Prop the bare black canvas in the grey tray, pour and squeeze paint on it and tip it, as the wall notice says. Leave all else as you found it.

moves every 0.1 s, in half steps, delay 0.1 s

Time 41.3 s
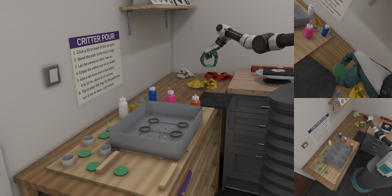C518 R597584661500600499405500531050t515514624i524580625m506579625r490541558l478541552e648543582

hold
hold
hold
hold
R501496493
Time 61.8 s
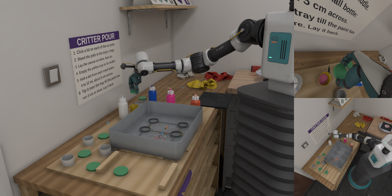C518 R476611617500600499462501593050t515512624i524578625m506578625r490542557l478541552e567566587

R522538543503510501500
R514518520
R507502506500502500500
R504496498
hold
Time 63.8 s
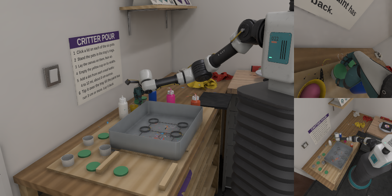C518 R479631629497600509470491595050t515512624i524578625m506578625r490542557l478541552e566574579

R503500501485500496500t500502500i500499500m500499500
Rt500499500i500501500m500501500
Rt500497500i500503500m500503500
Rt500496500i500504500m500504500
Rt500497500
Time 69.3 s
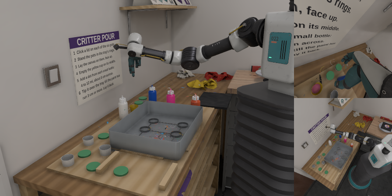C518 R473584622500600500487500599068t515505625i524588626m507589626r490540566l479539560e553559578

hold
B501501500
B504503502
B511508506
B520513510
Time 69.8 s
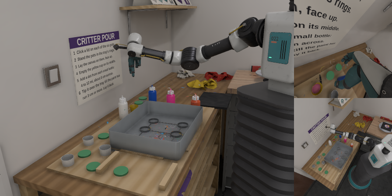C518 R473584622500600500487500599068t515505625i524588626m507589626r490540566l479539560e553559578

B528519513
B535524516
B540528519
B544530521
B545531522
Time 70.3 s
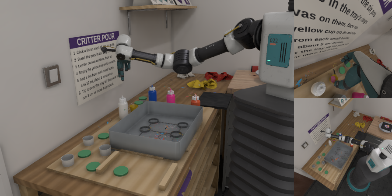C518 R457584596500600500482500598068t515505625i524588626m507589626r490540566l479539560e539559557

B545532523
B544531522
B542529521
B538526519
B532523516
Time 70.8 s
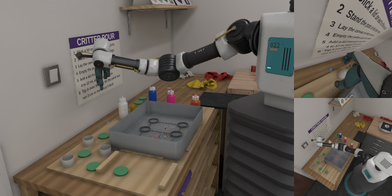C518 R434584556500600500474500597068t515505625i524588626m507589626r490540566l479539560e519559523

B525517512
B518512508
B510506504
hold
hold
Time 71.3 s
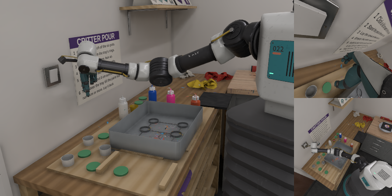C518 R424584534500600500470500595068t515505625i524588626m507589626r490540566l479539560e511559506

hold
hold
hold
hold
hold
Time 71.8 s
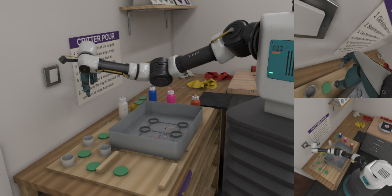C518 R424584535500600500470500595068t515505625i524588626m507589626r490540566l479539560e511559506

hold
hold
hold
hold
R516528492
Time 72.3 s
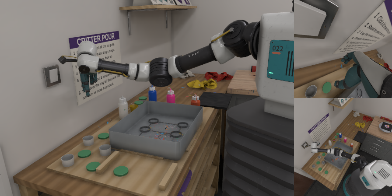C518 R424584535500600500470500595068t515505625i524588626m507589626r490540566l479539560e511559506

R530562488
R542598485
R549614482
R553624480
R551618481
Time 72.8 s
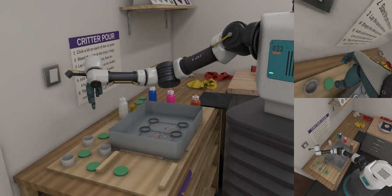C518 R431602532500600500470500595068t515505625i524588626m507589626r490540566l479539560e520565514

R541594483
R529566487
R515532493
R507510497
hold
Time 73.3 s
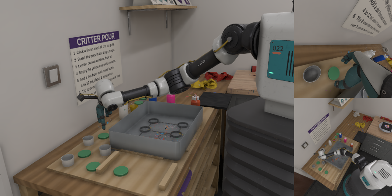C518 R440624529500600500470500595068t515505625i524588626m507589626r490540566l479539560e529572517

hold
R502496499
hold
hold
R500496500
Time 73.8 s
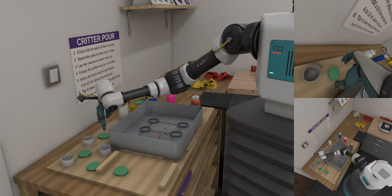C518 R440624529500600500470500595068t515505625i524588626m507589626r490540566l479539560e529572517

hold
hold
hold
R502518499
R500542500
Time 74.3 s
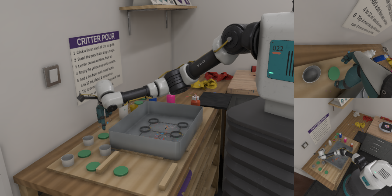C518 R439624529500600500470500595068t515505625i524588626m507589626r490540566l479539560e529573516

R500556500
R499552498
R502540499
R502526499t500504500i500495500m500494500
R504512498t500510500i500489500m500488500
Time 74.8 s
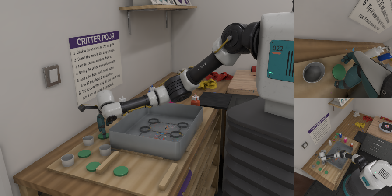C518 R439636530500600500470500595068t515505625i524588626m507589626r490540566l479539560e528579509

Rt500510500i500488500m500488500
Rt500510500i500494500m500489500
Rt500497500i499500500
Rt500501499i499498499m499498499
Rt500506499i499496499m499497498r500501498l500500498
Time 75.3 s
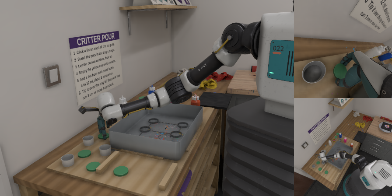C518 R439638530500600501470499595052t515512625i524579626m507579626r490540566l479539560e528580508

Rt500508499m500498499r500500497l501500497
R503496497500498500500i500496500m500497500
R497474493500494500500t501508500r500500497l501501497
R489450485500484500500m500496500r500500497
R472438469500464500500l500500498
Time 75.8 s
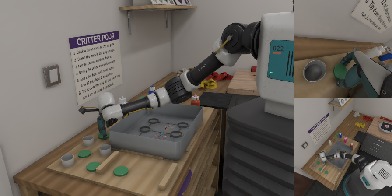C518 R439637529500600500468500595051t515512624i524578625m506578625r490540563l479539556e529579509

R461444449500446500500r500500497l500500498
R452448438500436500500
R450452439500436500500
R458460451500448500500r500501499l500501499
R471472465500464500500
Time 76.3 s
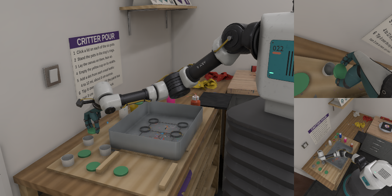C518 R429624518500600500431500572051t515512625i524578625m506578626r490540559l479540554e527575512

R486484480498480501500
Rt500508499r499501499l500501499
hold
hold
hold
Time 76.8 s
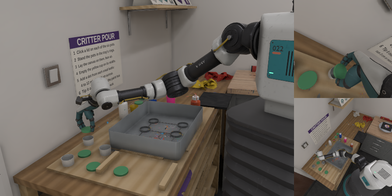C518 R424621513500600500420500560050t515512624i524578625m506578626r490541558l478541552e526574512

R495510504493500490500
R488526508486500480500
R488530508483500477500
R491528504487500482500
R498520501493500490500
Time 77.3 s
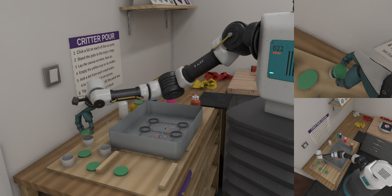C518 R423626514513599491421516559050t515512624i524578625m506578626r490542558l478541552e518573502

R504516498
R508510498
R509504496
R510500493501500502500
R510498493503500505500
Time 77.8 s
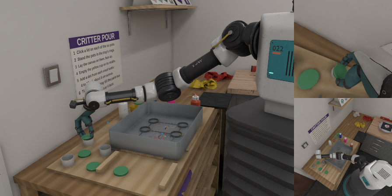C518 R423630514516598489421519558050t515512624i524578625m506578626r490542558l478541552e517573500

R509500496508500512500
R507500497513500518500
R507502497515500519500
R506502495513500518500t500506500m500497499r500501500
R505500496508500512500t500502500i500499500m500499500r500501500
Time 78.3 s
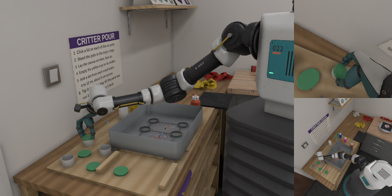C518 R424631513505600497420506559050t515512624i524578625m506578626r490542558l478541552e523577505

Rt500499500i500501500m500501500r500499500
Rt500497500i500504500m500504500r500499500
Rt500496500i500504500m500504500
hold
Rt500499500i500503500m500503500r500500502l500499502
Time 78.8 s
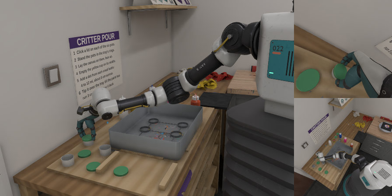C518 R424631513500600500420500559056t515509624i524581625m506581626r490541558l478541552e526579506

Rt500501500l501497503
R504494498t500502500r500499506l501498504
R504484498
R506476499r500500504l501499503
R506478499r500500502l500500502
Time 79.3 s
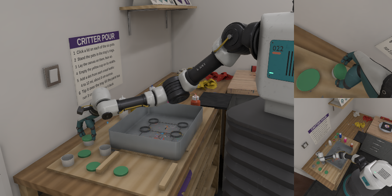C518 R424631513500600500420500559059t515509624i524584625m506584626r490540563l479539556e526579506

Rr500500502l500500502
Rr500500502
Rt500506500i500494500m500494500l500500502
Rt500512500i500488500m500488500
Rt500512500i500488500m500488500
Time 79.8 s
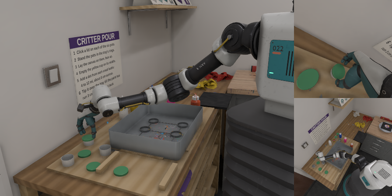C518 R425628513500600500420500559057t515510624i524583625m506583626r490540566l478539559e526578508

Rt500501500i500499500m500499500
Rt500505499i500498499m500497499r500500499l501501499
Rt500503500i500497500m500497500r501500500l501500500
Rt500504500r500500501
Rt500499500i500501500m500499500r500500501
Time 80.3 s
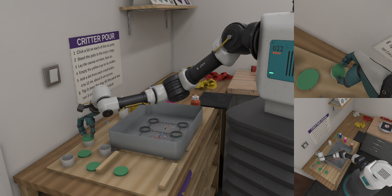C518 R425628513500600500420500559034t515522624i524571625m506571625r490540566l479539559e526578508

Rt500505499i500498500m500497499r500500499l500500499
Rt500499500i500499500m500499500r500500499l500501500
Rt500504500i500497500m500497500l500500499
Rt500505499i500496499m500497499r500500497l500500498
R502498499t500500501i500501500m500501500r500500501l500500501
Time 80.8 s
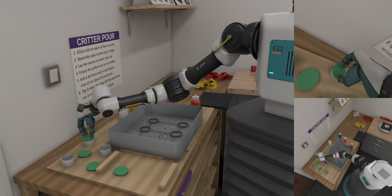C518 R425628513500600500420500559029t515524624i524569625m506568625r490540566l479539559e526578508

R502506499t500498500i500501500r500500501l500500501
R503518497t500497501
R503522497
R504528498
R504528498i500501501
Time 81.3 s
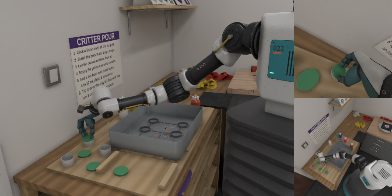C518 R424630513499600500419499559029t514524624i524569625m506569625r490540566l479539560e526578506

Rm500502501
Ri500502501
hold
Rt502500500m501502501
Rm501503501
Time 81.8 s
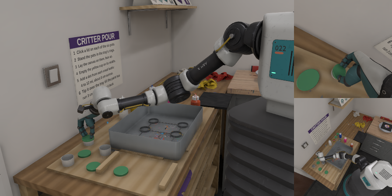C518 R424630513499600500419499559030t514524624i523568625m506569625r490540566l479539560e525578506

R505518497i501503500
R505500497i501504501
R504482498
R504468498t502499501
R505464482503496501500t500487501i500513500m499513500
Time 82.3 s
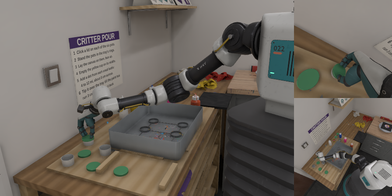C518 R424629513500600499420500559032t516524624i524571626m507571626r490540566l479539560e526578508

R507474453502490499500t499481500i500517499m499517499
R504486423500482500500
R503492402500476500500
R504494403500476500500t500497500i500502500m500502500
R502494422500480500500
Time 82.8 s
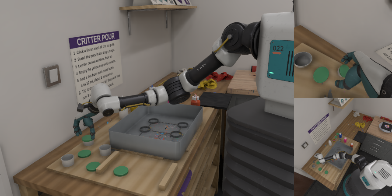C518 R425624498500600500412500548068t515505624i524589625m506588625r490540566l479539560e527582503

R502494453500488500500
R503496479
R502496495
hold
hold
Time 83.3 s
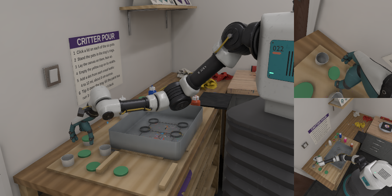C518 R425624489500600500409500542068t515505625i524589625m506589625r490540566l479539560e526583499

R502520499
R500542500
R500556500
R498552501
R500542500
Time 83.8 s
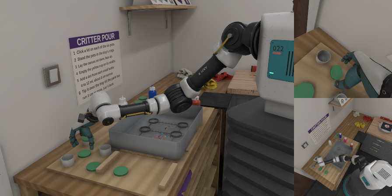C518 R425633489500600500409500542068t515505625i524589625m506588625r490540566l479539560e527586495

R502528499t500505500i500494500m500494500
Rt500511500i500488500m500488500
R504500498t500511500i500488500m500488500
R504500498t500510500i499494500m500494500
Rt500499500m501500500
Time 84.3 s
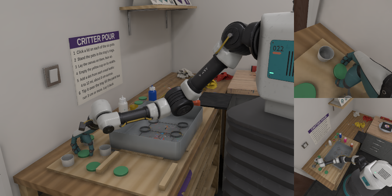C518 R425638489500600500409500542053t515511625i524579626m506579625r490540566l479539560e527587494

Rt500503500i499498500m500499500r500500499l500500499
R502496499500498500500t501506499i500497499m500497499r500500497l501500497
R501480497
R496458491500494500500t501508499i500496499m500495499r500500497
R480442470500478500500i500495500r500500497l500500497
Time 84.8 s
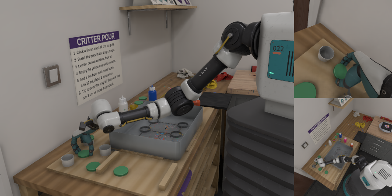C518 R424636489500600500409500541051t515512624i524578625m506578625r490540563l479539557e527586495

R467440447500464500500
R459444435500456500500r500500497
R458448433500454500500t500507500r500501497l500501498
R467458447500462500500
R477470464501474502500
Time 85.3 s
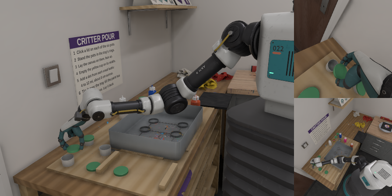C518 R416624477500600500401500513050t515512624i524577625m506578625r491540560l479539554e520582489

R490484483499486503500i499497500r499501499l500501499
hold
R504494500
hold
hold
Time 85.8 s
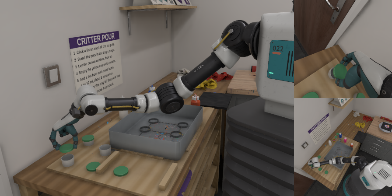C518 R413621473500600500400500501051t515512625i524577626m506577625r490542558l478541553e517580486

R494510501500500487500
R486524502501500473500
R484530499500500471500
R489526496501500478500
R498520496500500487500
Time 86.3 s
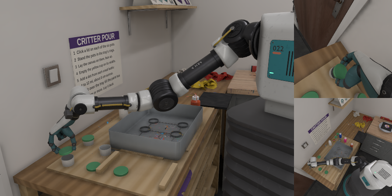C518 R411626473515599500401515501051t515512625i524577626m506577625r490542558l478541552e507570474

R504514500
R510512502
R512506501
R513500499501500502500
R513498499500500504500
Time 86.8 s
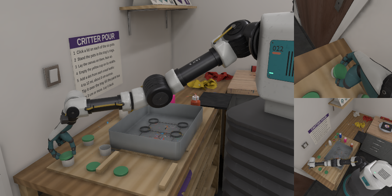C518 R411630473519598500402519501051t515512625i524577626m506577625r490542558l478541552e506569472

R511500499500500513500
R512502501499500522500
R512502501501500526500
R509500500500500524500t499506500m500497500
Rt500502500i500499500m500499500
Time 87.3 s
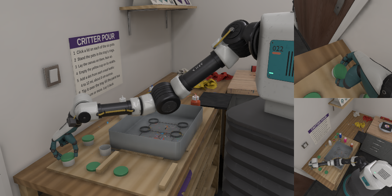C518 R412631473506600500400506501051t515512625i524577626m506577625r490542558l478541552e514579480

Rt500499500i500501500m500501500
Rt501497500i500504500m500503500
Rt500496500i500504500m500504500
R504496500501500502500t500497500
R504496500t500501500i500504500m500503500r500500502l500499502
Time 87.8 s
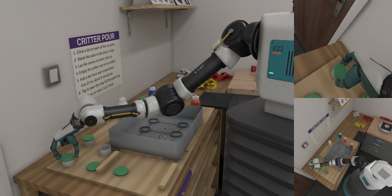C518 R412631473501600500400501501058t515508625i524581626m506581625r490542558l478541552e517582482

Rm500502500l501498503
R504494498i500502500m500502500r500499506l501497503
R505484497l501498503
R508474498t500505500i500495500m500494500r500499506l500500505
R507478501t500511500i500489500m500488500r500500503
